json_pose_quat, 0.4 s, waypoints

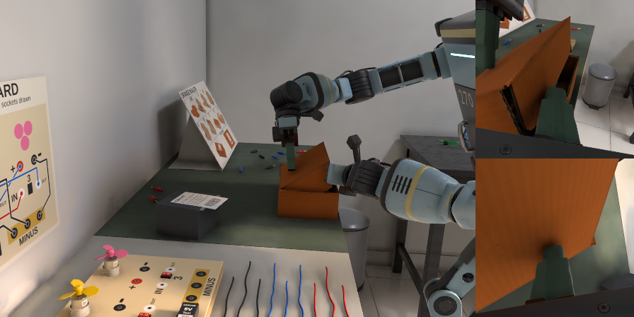R 557 28 892, -12 53 -84, 5 85 53, 0. L 444 64 886, 28 -93 -24, -96 -24 -17, 0. Base. Camera 555 1207 1232, 12 -96 -26, -99 -13 1
{"right": {"position": [0.557, 0.028, 0.892], "rotation": [0.063, -0.007, -0.959, -0.277], "gripper": 0.000}, "left": {"position": [0.444, 0.064, 0.886], "rotation": [0.323, 0.587, -0.525, 0.525], "gripper": 0.000}, "base": [0.000, 0.000, 0.000]}

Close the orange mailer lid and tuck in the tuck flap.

{"right": {"position": [0.552, 0.028, 0.881], "rotation": [0.033, 0.004, -0.961, -0.275]}, "left": {"position": [0.439, 0.064, 0.871], "rotation": [0.303, 0.566, -0.536, 0.548]}, "base": [0.000, 0.000, -0.001]}
